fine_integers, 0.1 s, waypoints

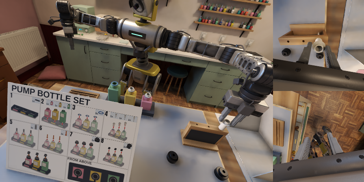R 300 -360 223, 0 0 -100, -65 -76 0, 45. L 375 562 180, 0 0 -100, -7 100 0, 34. Base. Camera 837 343 533, -73 -30 -62, -45 88 11
29969,-36027,22328,-29438,10963,14,4490,37452,56200,18033,-1120,31392,62,3437,0,0,0

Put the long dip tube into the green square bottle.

29933,-36050,22359,-29386,11141,-5,4489,37446,56215,18061,-1016,31326,26,3437,-1,-1,-3
